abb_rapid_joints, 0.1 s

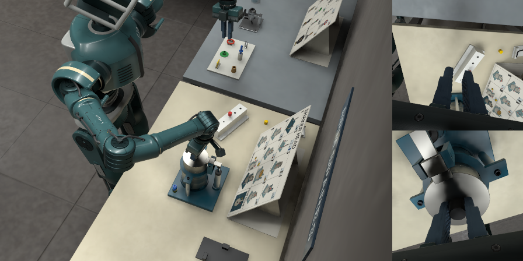R joints 100 38 -107 99 -74 82 67, 438 -156 1046, -17 3 -99, -17 -99 -1, 21. L joints 109 88 -90 120 -74 92 -64, 361 354 1166, 15 -22 -96, 98 -11 18, 15. Torso joints 494. Base. Camera 722 -957 2294, -21 57 -79, 92 38 3
T_ROB_R: MoveAbsJ [100.0,38.1,-106.6,98.7,-74.4,82.0,67.0], vmax, fine, tool0;
T_ROB_R: g_MoveTo 20.9;
T_ROB_L: MoveAbsJ [108.7,88.3,-89.6,119.7,-74.0,92.0,-63.9], vmax, fine, tool0;
T_ROB_L: g_MoveTo 14.8;
Set_torso [494.2];
Set_base [0.0,0.0,0.0];

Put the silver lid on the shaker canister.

T_ROB_R: MoveAbsJ [99.6,38.2,-106.6,98.5,-74.3,81.7,66.5], vmax, fine, tool0;
T_ROB_R: g_MoveTo 35.9;
T_ROB_L: g_MoveTo 39.8;
